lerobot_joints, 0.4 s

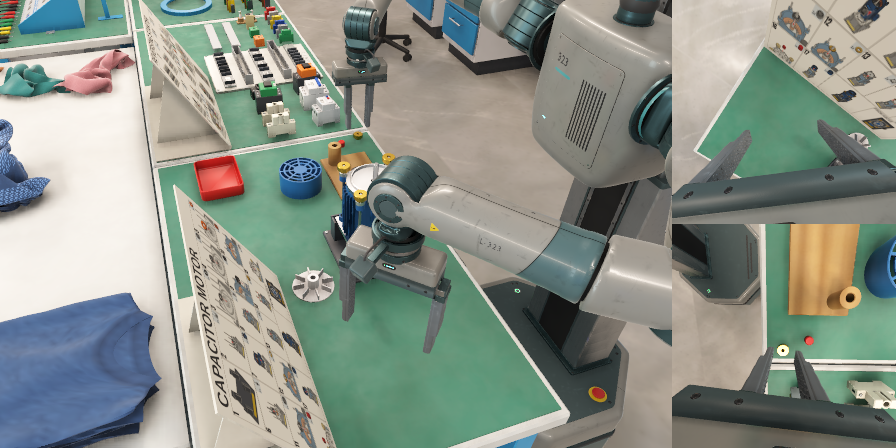R joints 116 78 -123 131 89 -80 -31, 419 -410 871, 0 0 -100, 99 -13 0, 38. L joints 97 47 -91 97 95 -93 -85, 631 290 950, 1 0 -100, 71 -71 1, 122. Torso joints 635. Base. Camera 878 769 1621, -24 -71 -66, -95 32 0
{"right_j1.pos": 116.2, "right_j2.pos": 77.5, "right_j3.pos": -123.3, "right_j4.pos": 131.0, "right_j5.pos": 89.0, "right_j6.pos": -80.3, "right_j7.pos": -30.6, "right_grip.pos": 30, "left_j1.pos": 96.8, "left_j2.pos": 46.7, "left_j3.pos": -90.9, "left_j4.pos": 96.7, "left_j5.pos": 94.8, "left_j6.pos": -93.0, "left_j7.pos": -85.0, "left_grip.pos": 95, "t1.pos": 634.9, "forward.pos": 0.0, "left.pos": 0.0, "turn_left.pos": 0.0}

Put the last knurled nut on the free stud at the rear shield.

{"right_j1.pos": 112.5, "right_j2.pos": 77.2, "right_j3.pos": -124.6, "right_j4.pos": 130.9, "right_j5.pos": 85.4, "right_j6.pos": -77.0, "right_j7.pos": -29.8, "right_grip.pos": 30, "left_j1.pos": 96.8, "left_j2.pos": 46.7, "left_j3.pos": -90.9, "left_j4.pos": 96.7, "left_j5.pos": 94.8, "left_j6.pos": -93.0, "left_j7.pos": -85.0, "left_grip.pos": 95, "t1.pos": 634.9, "forward.pos": -0.1, "left.pos": 0.2, "turn_left.pos": 0.0}
